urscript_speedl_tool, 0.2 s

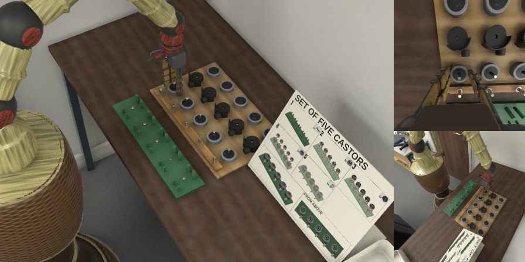R -86 1456 1412, 0 100 0, 52 0 -85, 48. Base. Camera 1491, 0 77 64, 100 1 0

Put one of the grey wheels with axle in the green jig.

speedl(in_tool([0.001, -0.001, -0.013, 0.00, 0.00, 0.00]), a=5)
rq_move(180)
set_base([0.000, 0.000, 0.00])
